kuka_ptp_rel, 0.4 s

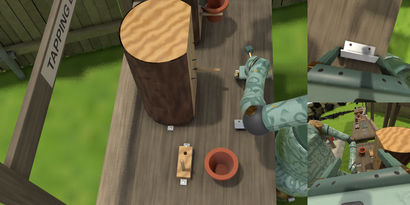R joints 70 33 -32 91 -93 105 -78, 464 -96 532, -17 91 -37, 98 20 5, 110. L joints 60 15 -107 90 61 -52 -152, 352 -48 19, 9 -39 -91, -97 -23 0, 110. Torso joints 397. Base. Camera 320 789 1384, 25 -41 -88, -95 -28 -14

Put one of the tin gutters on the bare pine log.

L: PTP_REL {A1 0.01, A2 -0.13, A3 -0.01, A4 -0.09, A5 0.11, A6 -0.05, A7 0.00}
L: GRIP(69.5)
